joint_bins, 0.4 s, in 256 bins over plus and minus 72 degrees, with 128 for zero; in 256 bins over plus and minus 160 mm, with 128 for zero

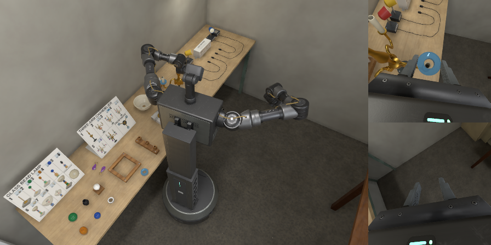R joints 116 63 -126 120 -67 -36 -9, 538 -482 328, 57 -29 -77, -47 -88 -1, 46. L joints 100 40 -103 126 -70 -40 -18, 572 225 342, 68 -8 -73, -15 -99 -3, 56. Torso joints 937. Base. Camera -828 -419 1752, 52 28 -80, 43 -90 -4

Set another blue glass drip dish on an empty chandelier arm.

128 128 128 128 128 128 127 107 124 125 126 126 128 123 131 119 128 128 128 128
